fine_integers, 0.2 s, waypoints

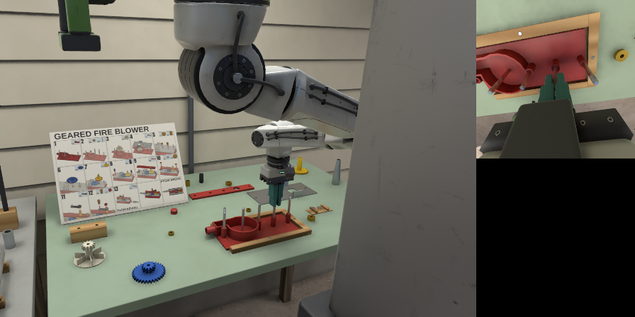R 674 -352 97, 0 0 -100, 2 -100 0, 7. Base. Camera -208 242 609, 84 -43 -33, -45 -89 4
67421,-35186,9655,31400,245,-46,663,0,0,0

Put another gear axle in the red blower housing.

67438,-35203,8384,31394,257,-14,0,4,3,1
